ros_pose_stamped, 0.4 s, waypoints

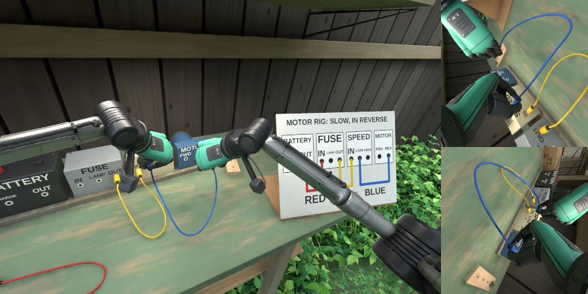R 625 -168 115, 69 -26 -67, 14 96 -23, 5, tips 15 32 124, 16 59 125, 7 45 65, -10 42 58, -22 41 53. L 640 6 130, 57 33 -75, -20 94 26, 3, tips 16 -34 125, 16 -60 126, 7 -44 65, -10 -42 58, -21 -41 52. Base. Head -18 21. Camera 174 -29 463, 81 -29 -52, -30 -95 6
right_pose: {position: {x: 0.6252, y: -0.1676, z: 0.1145}, orientation: {x: 0.021, y: 0.914, z: -0.135, w: 0.381}}
right_gripper: {position: 0.0045}
right_thumb: {thumb_x: 0.0148, thumb_y: 0.0325, thumb_z: 0.1242}
right_index: {index_x: 0.0159, index_y: 0.0592, index_z: 0.1248}
right_middle: {middle_x: 0.0068, middle_y: 0.0448, middle_z: 0.0648}
right_ring: {ring_x: -0.0100, ring_y: 0.0421, ring_z: 0.0576}
right_little: {little_x: -0.0217, little_y: 0.0406, little_z: 0.0528}
left_pose: {position: {x: 0.6398, y: 0.0055, z: 0.1300}, orientation: {x: -0.056, y: 0.934, z: 0.159, w: 0.314}}
left_gripper: {position: 0.0029}
left_thumb: {thumb_x: 0.0157, thumb_y: -0.0344, thumb_z: 0.1246}
left_index: {index_x: 0.0156, index_y: -0.0604, index_z: 0.1262}
left_middle: {middle_x: 0.0069, middle_y: -0.0441, middle_z: 0.0652}
left_ring: {ring_x: -0.0098, ring_y: -0.0421, ring_z: 0.0576}
left_little: {little_x: -0.0214, little_y: -0.0409, little_z: 0.0522}
base: {forward: 0.0000, left: 0.0000, turn_left: 0.000}
head: {pan: -0.315, tilt: 0.366}

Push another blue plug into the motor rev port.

right_pose: {position: {x: 0.6331, y: -0.1677, z: 0.1103}, orientation: {x: 0.021, y: 0.914, z: -0.135, w: 0.383}}
right_gripper: {position: 0.0000}
right_thumb: {thumb_x: 0.0147, thumb_y: 0.0385, thumb_z: 0.1222}
right_index: {index_x: 0.0170, index_y: 0.0542, index_z: 0.1228}
right_middle: {middle_x: 0.0068, middle_y: 0.0448, middle_z: 0.0638}
right_ring: {ring_x: -0.0100, ring_y: 0.0425, ring_z: 0.0572}
right_little: {little_x: -0.0217, little_y: 0.0416, little_z: 0.0518}
left_pose: {position: {x: 0.6711, y: -0.0078, z: 0.1281}, orientation: {x: -0.054, y: 0.932, z: 0.155, w: 0.323}}
left_gripper: {position: 0.0000}
left_thumb: {thumb_x: 0.0163, thumb_y: -0.0498, thumb_z: 0.1195}
left_index: {index_x: 0.0180, index_y: -0.0445, index_z: 0.1213}
left_middle: {middle_x: 0.0069, middle_y: -0.0451, middle_z: 0.0630}
left_ring: {ring_x: -0.0098, ring_y: -0.0431, ring_z: 0.0566}
left_little: {little_x: -0.0214, little_y: -0.0419, little_z: 0.0512}
